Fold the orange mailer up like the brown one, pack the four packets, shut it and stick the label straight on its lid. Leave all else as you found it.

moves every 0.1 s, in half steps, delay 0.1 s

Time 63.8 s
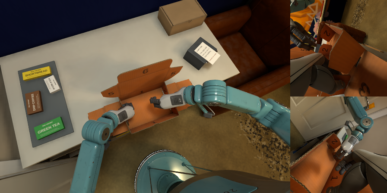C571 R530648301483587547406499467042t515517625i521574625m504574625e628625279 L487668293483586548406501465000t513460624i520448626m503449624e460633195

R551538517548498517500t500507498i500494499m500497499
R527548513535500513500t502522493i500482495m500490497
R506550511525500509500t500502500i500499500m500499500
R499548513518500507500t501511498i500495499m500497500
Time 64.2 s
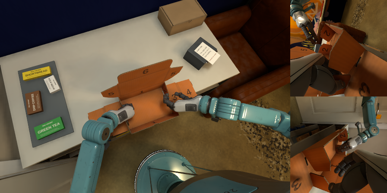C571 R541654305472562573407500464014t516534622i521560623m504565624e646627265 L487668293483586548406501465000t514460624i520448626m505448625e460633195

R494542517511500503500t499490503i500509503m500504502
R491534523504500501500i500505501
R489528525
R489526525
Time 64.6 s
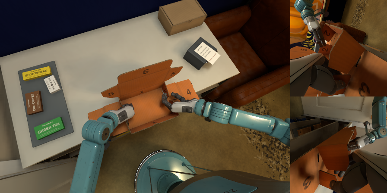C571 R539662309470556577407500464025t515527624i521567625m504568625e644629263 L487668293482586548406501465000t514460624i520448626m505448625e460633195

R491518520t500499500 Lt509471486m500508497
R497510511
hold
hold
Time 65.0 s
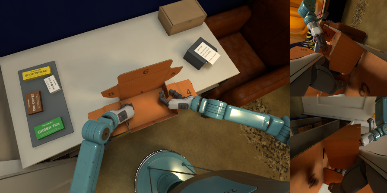C571 R538665312470556577407499464028t515526624i521568625m504568626e642629265 L487668293482586548406500465000t514460624i520448626m505448625e460633195

hold
R499512507t500504500i500496500m500495500
R494518514
R493522518t500504500i500496500m500494500
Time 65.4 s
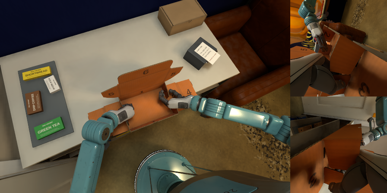C571 R537666313470556577407499464024t515527624i521566625m504566626e642629265 L487668293482586548406501465000t514460624i520448626m505448625e460633195

R493520518t500504500i500496500m500494500
R497516511i500496500m500494500
Rt500503500i500496500m500494499
Rt500504500i500495500m500494499
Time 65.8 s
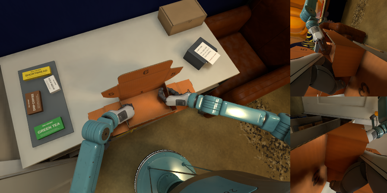C571 R536668316470557576407499464014t516532624i521561625m504559626e640628268 L487668293483586548406501465000t514460624i520448626m505448625e460633195

R501510499i500495500m500495500
Rt500504500i500495500m500496500
Rt499504500i500495500m500501500
Rt499504500i500495500
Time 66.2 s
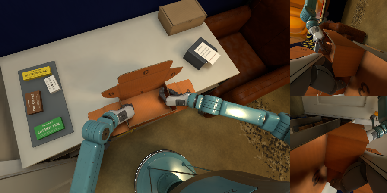C571 R536668316470557576407499464004t516536624i521556625m504554625e640628268 L487668293483586548406501465000t514460624i520448626m505448625e460633195

Rt500504500i500495500
Rt501508498i500495498m500497499
Rt503522490i499485492m500491496
Rt505535480i498477486m501486493
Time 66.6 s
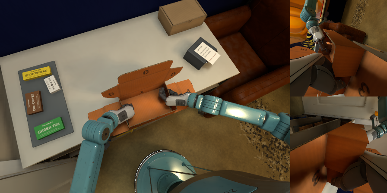C571 R536668316470557576407499464000t515539624i521552626m504554625e640628268 L487668293483586548406501465000t514460624i520448626m505448625e460633195

Rt505537478i497475485 Lt510471486
R501508499i496475486m501487494
hold
hold
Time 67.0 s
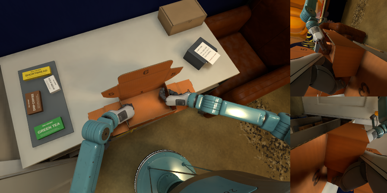C571 R536668317470557576407499464000t516541623i521552625m507552624e639628268 L487668293483586548406501465000t515460624i520448626m505448625e460633195

Rm498487493
L497512500497498500500
R500508503503498500500 L499512499497494500500
R496508507503494500500 L499510496497492500500
R494508511506490500500 L499510496497492500500
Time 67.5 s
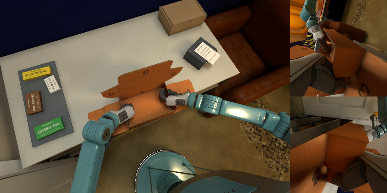C571 R536668317469558576407499463000t516540623i521552625m508552625e640628269 L487668293481586548407501463000t515460624i520448626m505448625e461633195

R494508514506490500500 L499512496496492499500
L499512496496494499500
Rt506536479m497487492
hold
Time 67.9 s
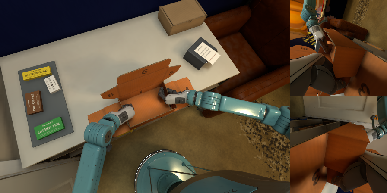C571 R534668318465557574409500458000t516541623i521552625m508552625e639625273 L487668293479586547409501458000t515460624i520448626m505448625e462634193

hold
R500508506504500501500m503489494
L499500501500500500500
hold
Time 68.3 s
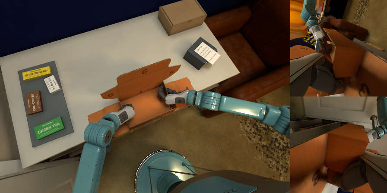C571 R534668318465558574409500458000t515541623i521552625m501552624e639625274 L487668292479586547409501458000t515460624i520448626m505448625e462634193

L499504501
hold
L499500501500500500500
hold
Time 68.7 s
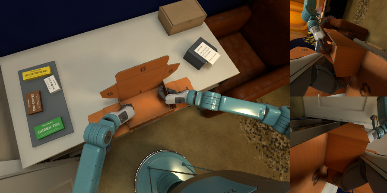C571 R534668318465557574409500458000t515541623i521552625m501552625e639625273 L487667292479585548409501459000t515460624i520448626m505448626e461634193

hold
hold
Rt506535480i498474485m504488493 Lt510473487i499520491
Lt505486495i500510496m500504498
R503510503 Lt499500500i499500500m500500501
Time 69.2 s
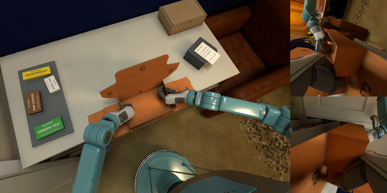C571 R534668318465557574409500458000t515541623i521552625m502552625e639625273 L487667293479585548409501459000t515460624i520448626m505448626e461634193

Rm499487492 Lt500501500i499499500m500499500
Lt500501500i499499500m500498500
Lt500501499i500498499m500498499
L501502501t500503499i500497499m500497499
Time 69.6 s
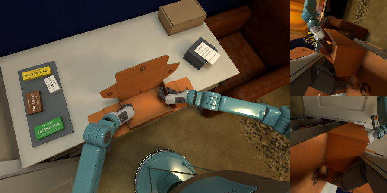C571 R534668318465556575409499458000t516540623i521552625m509552624e639625273 L486667292479585548409501459001t515462624i520446626m505446626e461634193

L501502501t501510500i500489499m500491500
Lt501515500i500485500m500486500
R503510503m497486492 Lt500517501i501482500m499484500
Lt500515500i501484500m499484499
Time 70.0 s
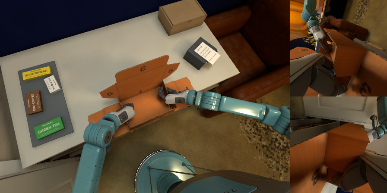C571 R534668318465556575409499458000t515541623i521552625m508552624e639625273 L487668293479585548409501458024t515473624i520434625m505435625e461634193

Lt500509500i501490500m499489500
Rm502488493
hold
hold
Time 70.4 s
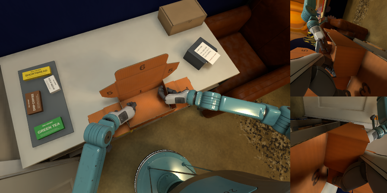C571 R534668318465557574409500458000t514541623i521552625m501552624e639625273 L487668293479586548409501458048t515484624i521422625m504422625e461634193

hold
hold
L501488496494498497500
L503466486493496493500
L503448480493496490500
